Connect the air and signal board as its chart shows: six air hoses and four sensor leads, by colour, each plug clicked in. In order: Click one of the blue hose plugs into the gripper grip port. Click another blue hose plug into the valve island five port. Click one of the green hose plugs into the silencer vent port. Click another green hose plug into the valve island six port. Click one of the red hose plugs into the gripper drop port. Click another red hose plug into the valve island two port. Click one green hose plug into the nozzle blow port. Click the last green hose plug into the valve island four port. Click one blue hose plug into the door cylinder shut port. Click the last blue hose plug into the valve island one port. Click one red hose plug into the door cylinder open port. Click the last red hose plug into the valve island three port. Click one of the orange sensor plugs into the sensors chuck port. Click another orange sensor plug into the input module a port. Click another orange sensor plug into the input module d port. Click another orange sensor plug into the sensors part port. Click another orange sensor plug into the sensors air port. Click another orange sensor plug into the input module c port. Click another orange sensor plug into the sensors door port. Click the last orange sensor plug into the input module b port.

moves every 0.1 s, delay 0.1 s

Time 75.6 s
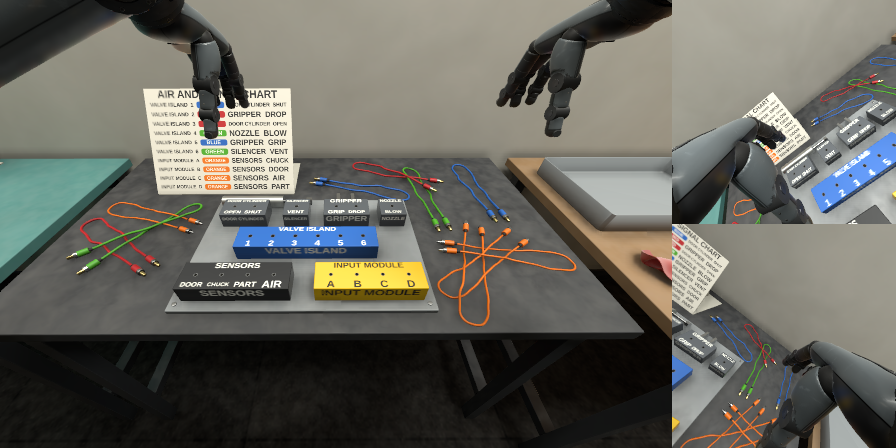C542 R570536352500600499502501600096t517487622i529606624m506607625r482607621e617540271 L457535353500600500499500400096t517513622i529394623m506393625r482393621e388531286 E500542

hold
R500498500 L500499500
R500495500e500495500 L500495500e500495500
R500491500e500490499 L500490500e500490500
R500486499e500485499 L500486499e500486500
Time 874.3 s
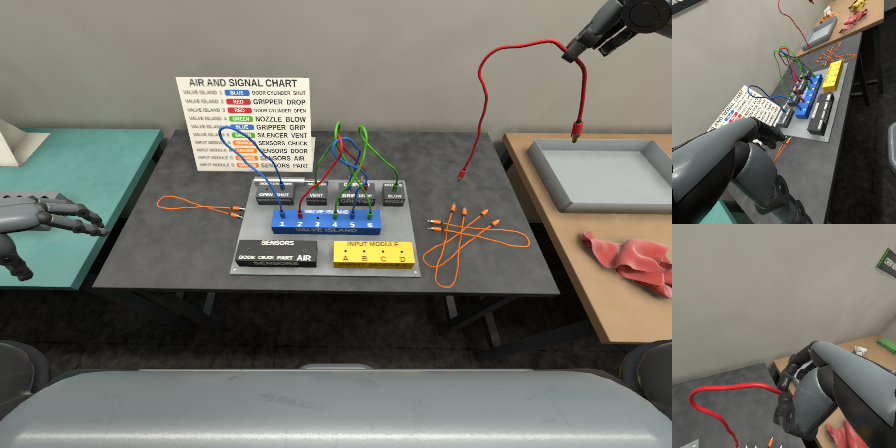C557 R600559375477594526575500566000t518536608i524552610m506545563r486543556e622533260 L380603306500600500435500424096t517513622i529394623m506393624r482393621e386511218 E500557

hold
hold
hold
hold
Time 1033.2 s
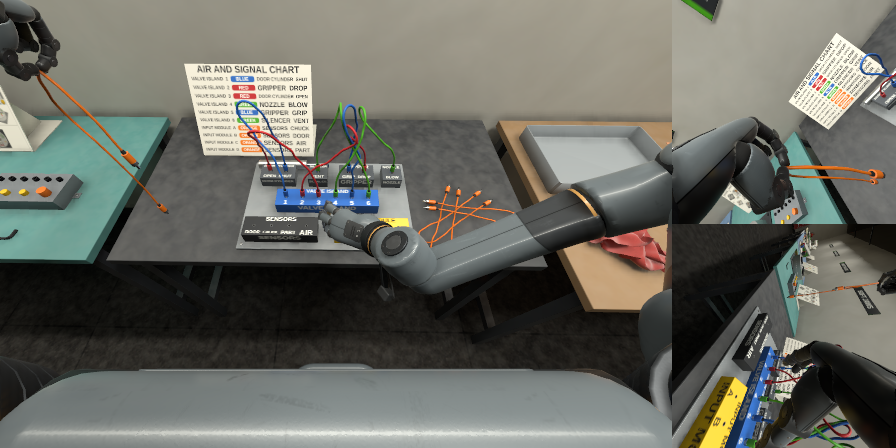C557 R507631334517573566405495530096t517487622i529606623m506607625r482607621e600551299 L380557360466594500502500400000t518462608i524448609m506455563r486457556e375524250 E500557

hold
hold
hold
hold
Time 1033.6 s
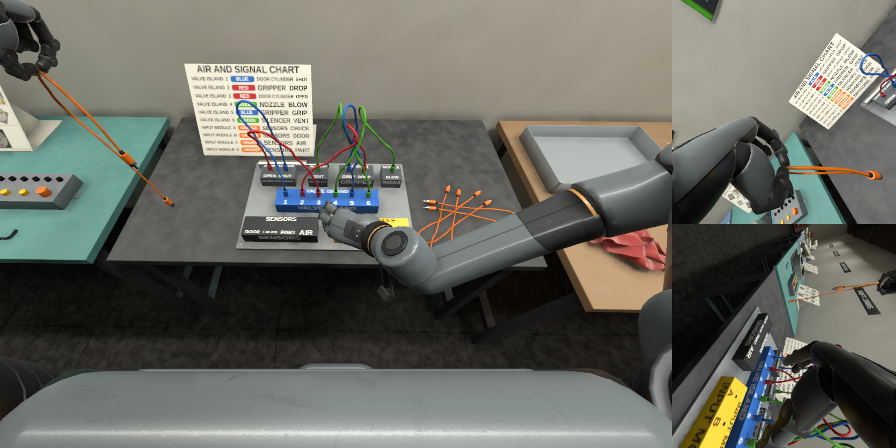C557 R507631334517573566405495530096t517487622i529606623m506607625r482607621e600551299 L380557360466594500502500400000t518462608i524448609m506455563r486457556e375524250 E500557

hold
hold
hold
hold
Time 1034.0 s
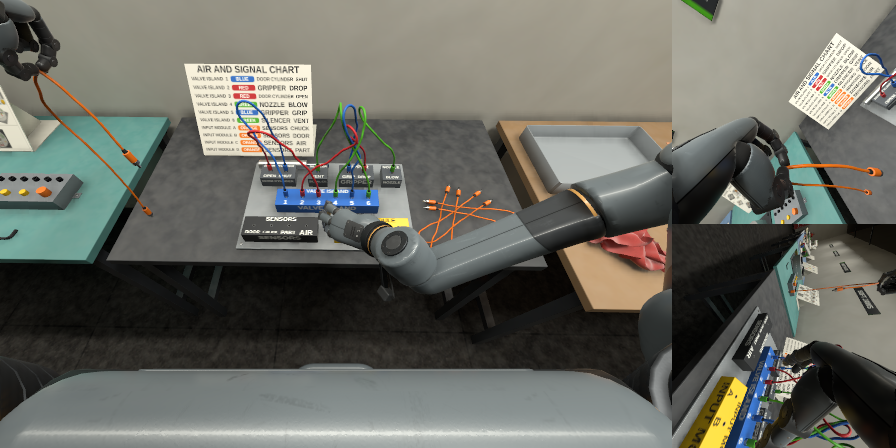C557 R507631334517573566405495530096t517487622i529606623m506607625r482607621e600551299 L380557360466594500502500400000t518462608i524448609m506455563r486457556e375524250 E500557

hold
hold
hold
hold
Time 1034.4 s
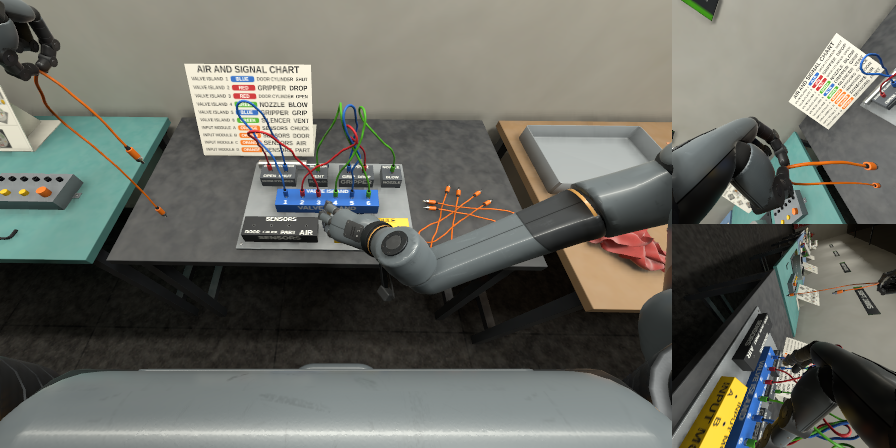C557 R507631334517573566405495530096t517487622i529606623m506607625r482607621e600551299 L380557360466594500502500400000t518462608i524448609m506455563r486457556e375524250 E500557

hold
hold
hold
hold
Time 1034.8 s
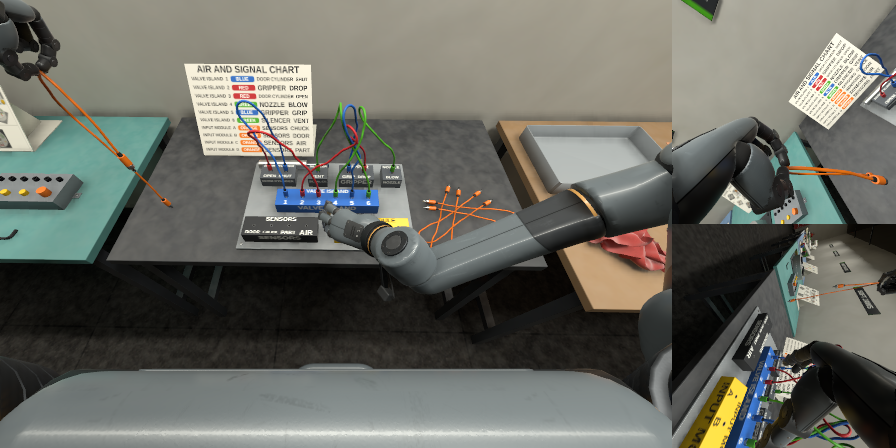C557 R507631334517573566405495530096t517487622i529606623m506607625r482607621e600551299 L380557360466594500502500400000t518462608i524448609m506455563r486457556e375524250 E500557

hold
hold
hold
hold
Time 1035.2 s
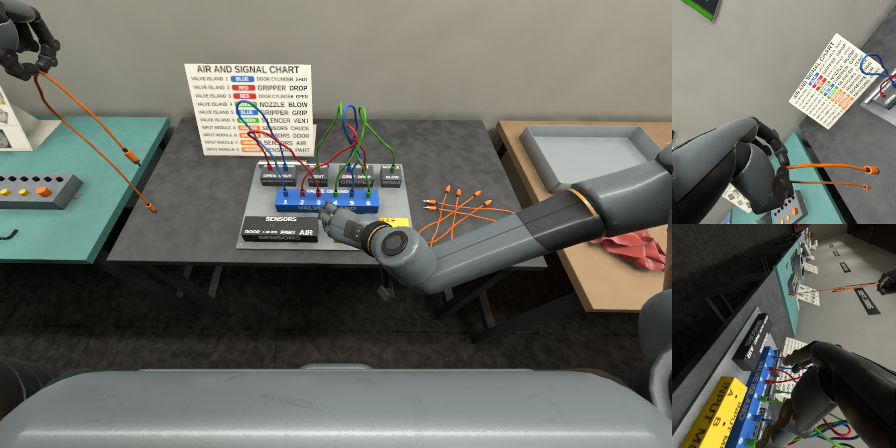C557 R507631334517573566405495530096t517487622i529606623m506607625r482607621e600551299 L380557360466594500502500400000t518462608i524448609m506455563r486457556e375524250 E500557

hold
hold
hold
Rt500501501i500498501m500499500r500498500 L508499493500499500500
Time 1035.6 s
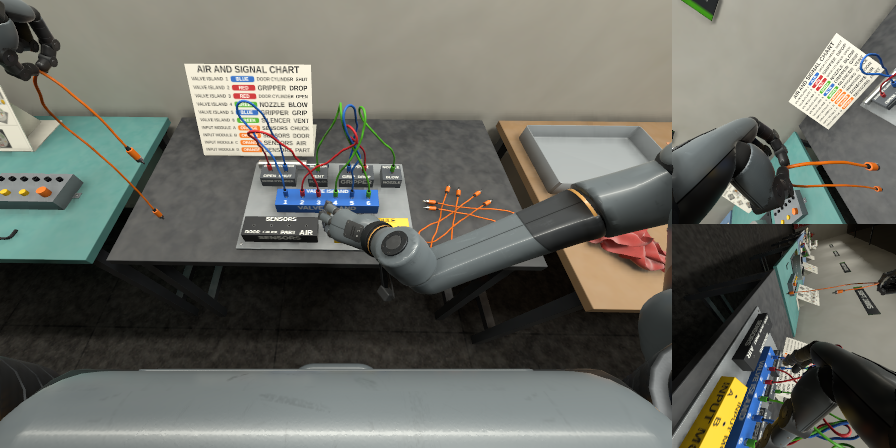C557 R507631334517573566405495530096t517487622i529606623m506607625r482607621e600551299 L380557360466594500502500400000t518462608i524448609m506455563r486457556e375524250 E500557

Rt500506502i499493502m500493500r501493500 L516498487500498500500
Rt500512502i499489502m500489500r501488500 L519498485500498500500
Rt500514502i499488501m500489500r501488500 L519498485500497500500
Rt500510500i499490500m500489500r501488500 L518498485500497500500
